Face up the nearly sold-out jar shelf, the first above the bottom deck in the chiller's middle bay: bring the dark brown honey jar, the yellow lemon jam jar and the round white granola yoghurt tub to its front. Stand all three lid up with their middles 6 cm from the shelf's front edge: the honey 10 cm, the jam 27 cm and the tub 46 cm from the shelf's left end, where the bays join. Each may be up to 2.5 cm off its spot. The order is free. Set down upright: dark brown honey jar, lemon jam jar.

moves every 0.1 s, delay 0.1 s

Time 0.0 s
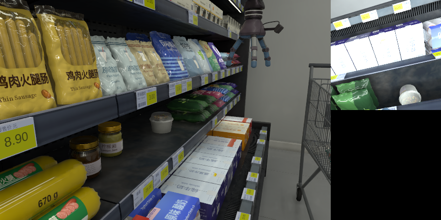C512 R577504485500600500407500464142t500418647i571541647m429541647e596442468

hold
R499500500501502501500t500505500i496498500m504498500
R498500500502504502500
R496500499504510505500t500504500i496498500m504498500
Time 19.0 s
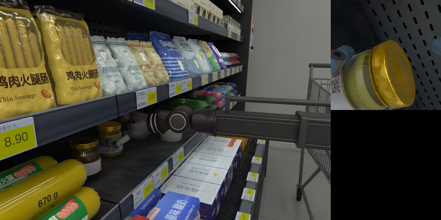C512 R456558449408524531516451586097t500450646i559534647m457527648e536542422

hold
hold
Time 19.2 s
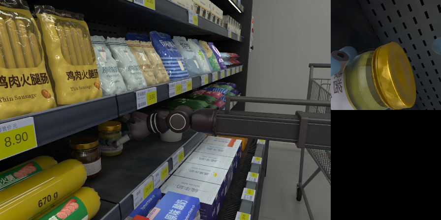C512 R456558449408524531516451586096t500453647i559534647m456529648e536542422

hold
hold
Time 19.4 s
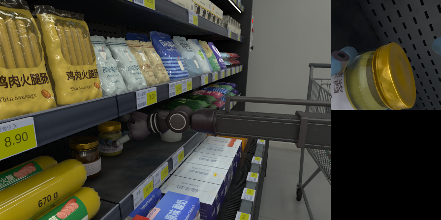C512 R456557449408524531516451586096t500453647i559534647m455529648e536542422

R502498500
hold
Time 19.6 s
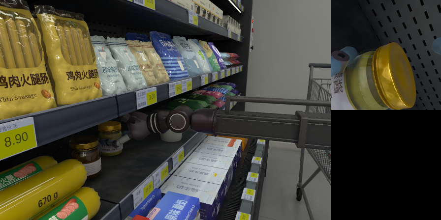C512 R456557449408524531516451586096t500453647i559534647m455529648e536542422

hold
hold
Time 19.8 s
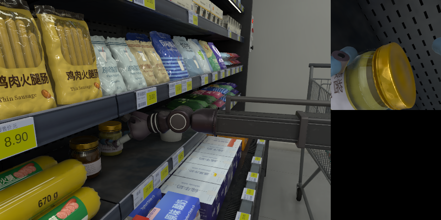C512 R456557449408524531516451586096t500453647i559534647m455529648e537542422

hold
R503496499500500502500
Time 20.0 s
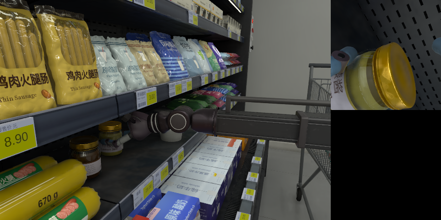C512 R456557449408524531516451586096t500453647i559534647m455529648e537542422

R507493499501500503500
R516491498501500504500
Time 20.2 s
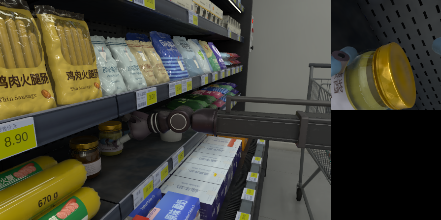C512 R457556449408523531517451586096t500453647i559534647m455529648e538542422

R527491498501501504500
R538492497501501503500
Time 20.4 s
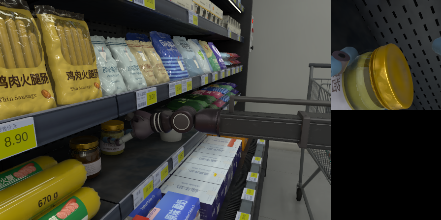C512 R460555448407520531518451585096t500454647i559534647m455529648e541542421

R545494496501501502500
R548497495
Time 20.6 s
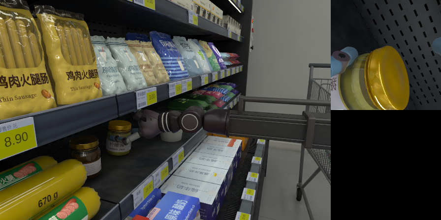C512 R466554448407519532519451585096t500454647i559534647m455529648e545542421

R547500495500501499500
R542504496499502497500
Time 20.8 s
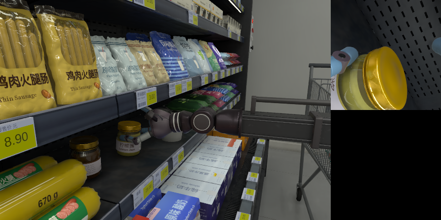C512 R474554447407518532520451585096t500454647i559534647m455529648e553542419

R534507497499502496500
R523509498498501495500
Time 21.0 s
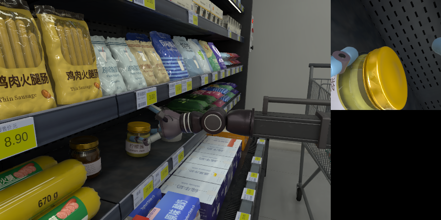C512 R481555446408520533520451585096t500454647i559534647m456530648e560542418

R513510499498500496500
hold
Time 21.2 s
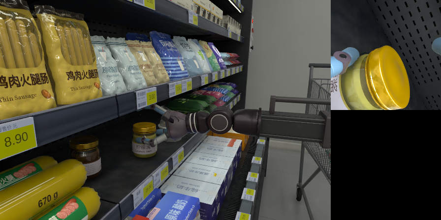C512 R485556446408523533519451585094t500456647i559534647m458533648e564542417

R502507500
R500505500500500498500
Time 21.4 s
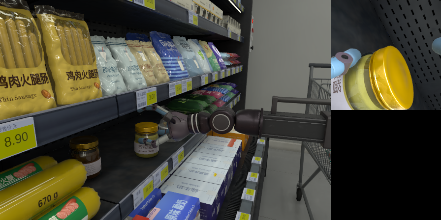C512 R486557446409523533519452586093t500459646i559534647m460536648e565542417

hold
hold
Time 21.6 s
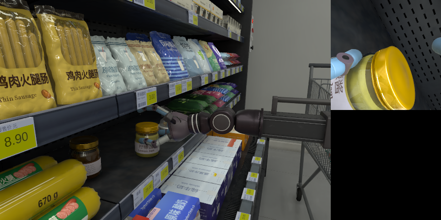C512 R486557446409524533518452586093t500460646i559534647m461537648e565542417

R499504499t500492501m512485499
Rt500497500m503494500
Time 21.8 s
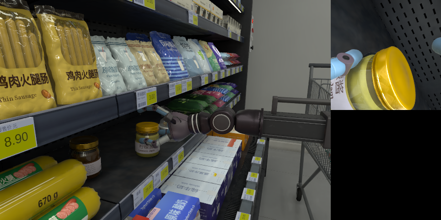C512 R486557446409524533518452586093t500460646i559534647m461538648e565542417

R500503499t500501500m498500500
R502501499t500505499i501501500m495503500
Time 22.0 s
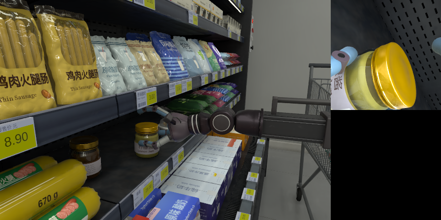C512 R486558446409525533518452586094t500454647i559534647m464536647e566542417

R508501497t500503500i502501500m495502501
R516500494t500500499i503502500m496501501
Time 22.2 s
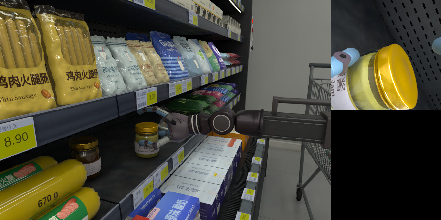C512 R486558446409525533518452586096t500456646i560534647m460539647e566542417

R529499485t500494500i505503500m492501500
R538498474500499501500t500481500i509505500m485500499
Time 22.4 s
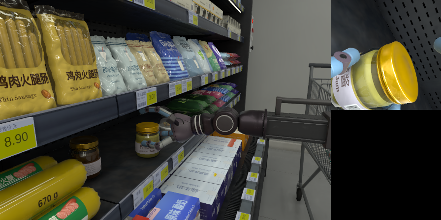C512 R489558445409525533518452586099t500456646i562536647m457539648e568542416

R531497458501496501500t500478501i508505500m483499499
R514496447501494502500t500483500i505503500m488498499
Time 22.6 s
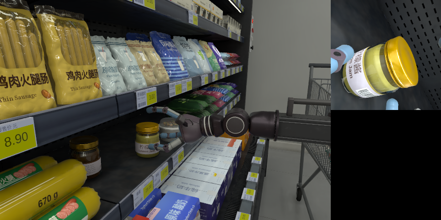C512 R496558440409525533517452586117t500444647i568539647m448539648e574542413

R491497441500492501500i501500500m495497499
R475498441500491501500i498499500m500497499
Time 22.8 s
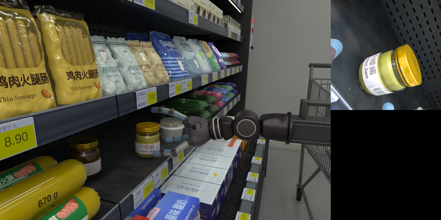C512 R498557430407523529515451586130t500433647i571541646m441537647e579542407

R463499445500491501500i497498500m501497499
R455499451500492501500i496498500m500498500
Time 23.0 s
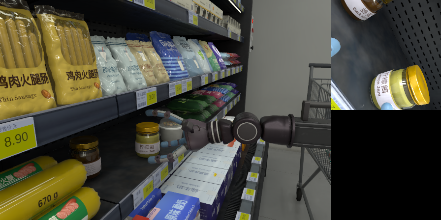C512 R494557420406523524510451587128t500432646i569540647m441535647e577542401

R451499462500494500500i496498500
R451500472500495500500i496498500
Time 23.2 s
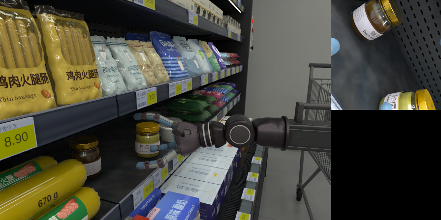C512 R484556411405523519506451587126t500432646i566538647m441534647e567542394

R459500484i497498500
R470500493500498500500i497498500
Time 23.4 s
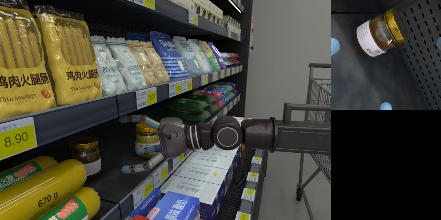C512 R477556407404523518504451587124t500432646i564537647m441534647e563542393

R483500498i497498500
Ri496498500
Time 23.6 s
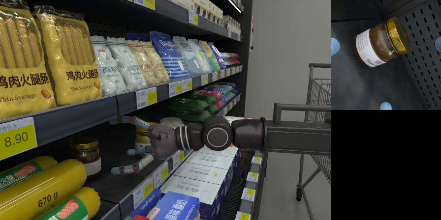C512 R472556406404523517504451587123t500432646i562536647m441534647e557542392

hold
hold
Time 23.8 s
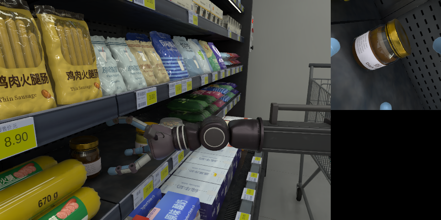C512 R471556406404523517503451587120t500432646i559534647m441534647e555542392

hold
R492500501
R483500503
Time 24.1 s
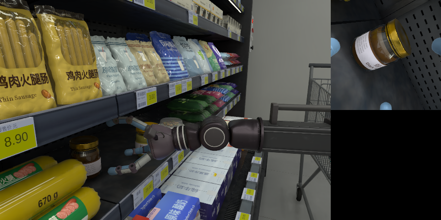C512 R471556406404523517503451587120t500432646i559534647m441534647e555542392

R466501506
R455501508
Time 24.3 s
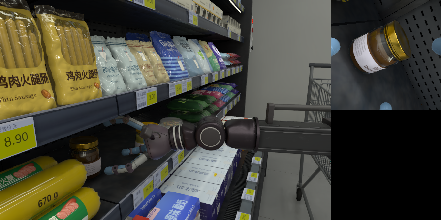C512 R468556407404523517503451587120t500432646i559534647m441534647e553542392

R451502509500500499500
R455502508
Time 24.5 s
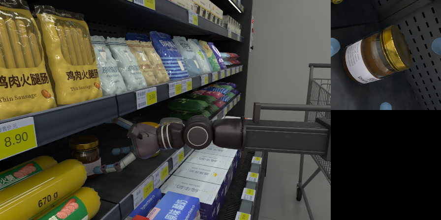C512 R458557409404523516503451587120t500432646i559534647m441534647e541542394

R466501506
R477500504
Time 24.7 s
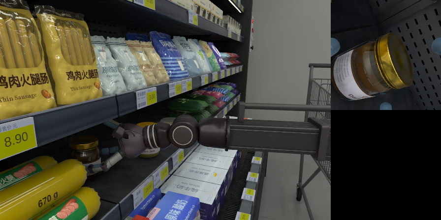C512 R452557410404524517503451587120t500432646i559534647m441534647e537542395

R488500502
hold
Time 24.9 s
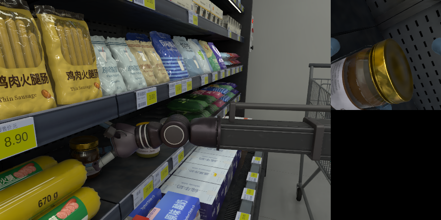C512 R448557410404524517503451587120t500432646i559534647m441534647e531542396

hold
hold
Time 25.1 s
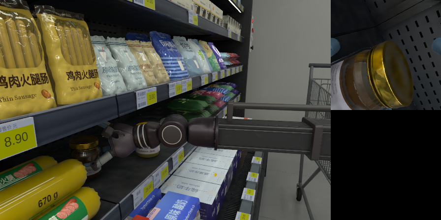C512 R448557410404524517503451587120t500432646i559534647m441534647e531542396

Rt500510500m508496500
Rt500514501m516491502
Rt500514501m516491502
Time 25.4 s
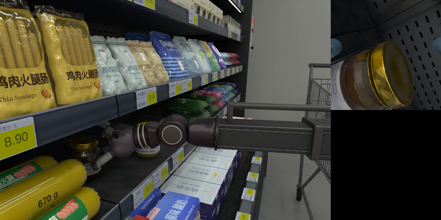C512 R448557410404524516503451587113t500437647i559534647m445532647e531542396

Rt500511499m516491500
Rm515491499
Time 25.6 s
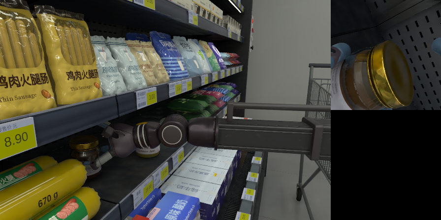C512 R448557410404524517503451587100t500446647i559534647m455526649e531542396

Rt500507498m516491498
Rt500509498m515490498
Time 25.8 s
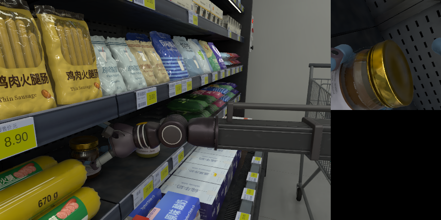C512 R448557410404524517503451587097t500447646i559534647m458525648e531542396

Rt500514498m515489498
Rt500517498
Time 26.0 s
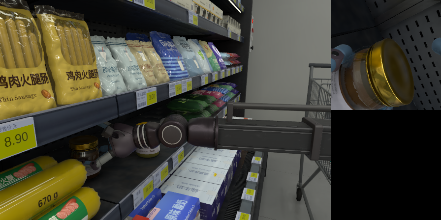C512 R448557410404524516503451587096t500448646i559534647m459526648e531542396

Rt500519498
Rt500521498
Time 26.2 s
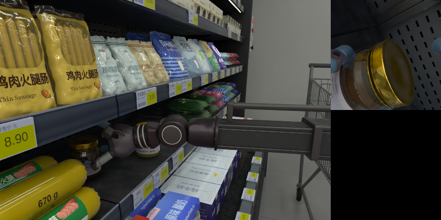C512 R448557410404524516503451587096t500449646i559534647m459526649e531542396

hold
hold
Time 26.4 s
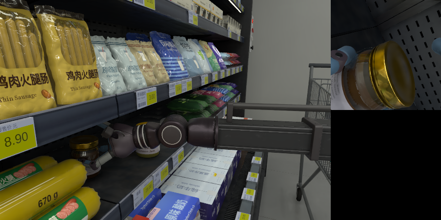C512 R448557410404524516503451587095t500452646i559534647m458528649e531542396

hold
R503496499500500502500
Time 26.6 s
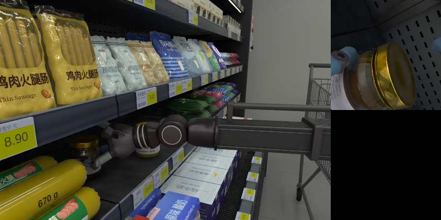C512 R448557410404524516503451587095t500453646i559534647m457529649e531542396

R507493499500500504500
R516490498501500505500
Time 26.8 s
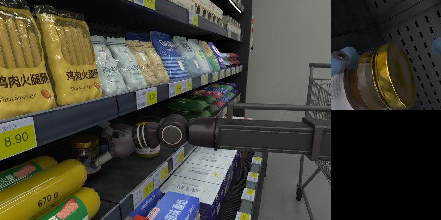C512 R448557410404523516503451587095t500453646i559534647m457529649e531542396

R527490496501500505500
R538492495
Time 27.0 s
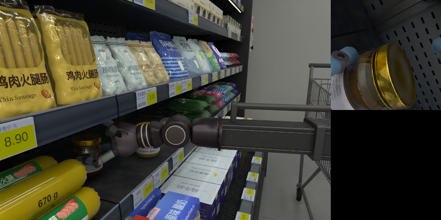C512 R450555410404521517505451587095t500453646i559534647m457529649e533542396

R543497494500500501500
R541502495500500498500
